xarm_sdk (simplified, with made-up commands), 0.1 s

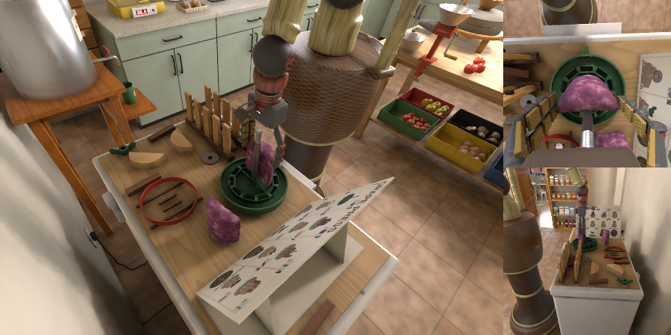R 445 261 161, -1 -1 -100, -24 97 -1, 106. Base. Camera 746 709 674, -35 -58 -73, -88 46 6
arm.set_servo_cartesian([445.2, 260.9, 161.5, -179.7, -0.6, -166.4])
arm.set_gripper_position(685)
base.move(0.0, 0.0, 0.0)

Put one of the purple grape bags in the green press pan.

arm.set_servo_cartesian([445.8, 260.8, 148.7, -179.7, -0.4, -166.2])
arm.set_gripper_position(598)
